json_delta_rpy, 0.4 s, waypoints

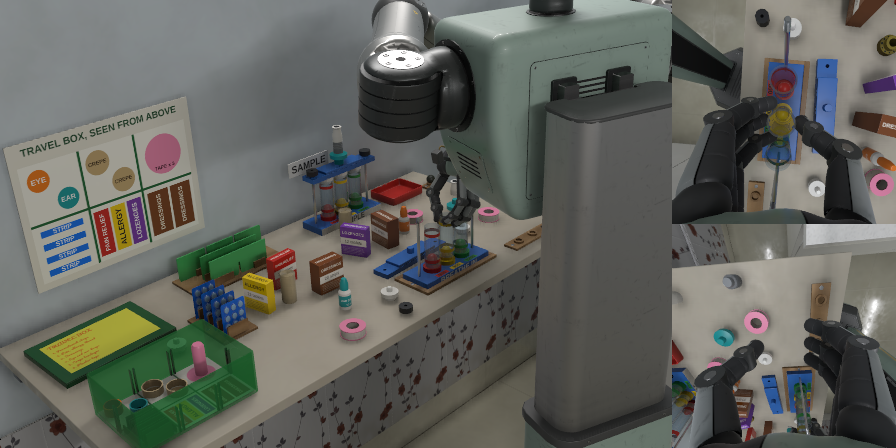R 540 -281 1039, 0 1 -100, -94 -33 -1, 47, tips 0 -33 145, 23 31 146, 0 31 147, -23 31 146. L 430 -43 1024, -18 38 -91, 94 35 -4, 27, tips 0 20 144, 23 -17 145, 0 -24 146, -23 -14 145. Base. Camera -948 741 1759, 84 -33 -42, -39 -92 -6

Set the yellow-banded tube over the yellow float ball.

{"right": {"position": {"x": 0.0, "y": 0.0, "z": -0.1}, "thumb": {"thumb_x": 0.0, "thumb_y": -0.2, "thumb_z": -0.1}, "index": {"index_x": 0.0, "index_y": -0.4, "index_z": -0.1}, "middle": {"middle_x": 0.0, "middle_y": -0.3, "middle_z": 0.0}, "ring": {"ring_x": 0.0, "ring_y": -0.3, "ring_z": -0.1}}, "left": {"position": {"x": -0.8, "y": -0.2, "z": 1.5}, "grip": 0.09, "thumb": {"thumb_x": 0.0, "thumb_y": -6.8, "thumb_z": -2.1}, "index": {"index_x": 0.0, "index_y": 0.3, "index_z": -0.1}, "middle": {"middle_x": 0.0, "middle_y": 11.1, "middle_z": -3.1}, "ring": {"ring_x": 0.0, "ring_y": 0.3, "ring_z": -0.1}}, "base": {"forward": 0.1, "left": 0.0, "turn_left": 0.0}}
